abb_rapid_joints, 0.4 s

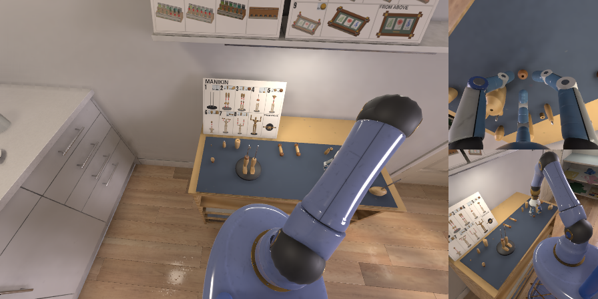R joints 31 48 -13 94 15 40 -73, 444 -321 54, -1 0 -100, 92 38 0, 36, tips 0 -26 147, 22 13 146, -23 13 147. Torso joints 576. Base. Camera 12 157 790, 57 5 -82, 9 -100 0
MoveAbsJ [30.5,48.4,-13.0,94.0,15.1,39.7,-73.4], vmax, fine, tool0;
g_MoveTo 36.1;
Set_thumb [0.0,-26.0,146.6];
Set_index [22.3,12.9,146.4];
Set_middle [-22.8,13.2,146.8];
Set_torso [576.3];
Set_base [0.0,0.0,0.0];

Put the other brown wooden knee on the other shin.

MoveAbsJ [31.3,51.5,-12.0,93.4,15.5,37.1,-73.9], vmax, fine, tool0;
g_MoveTo 36.3;
Set_thumb [0.0,-26.2,146.6];
Set_index [22.1,13.4,146.4];
Set_middle [-22.4,12.7,146.8];
Set_base [0.0,-0.1,0.0];
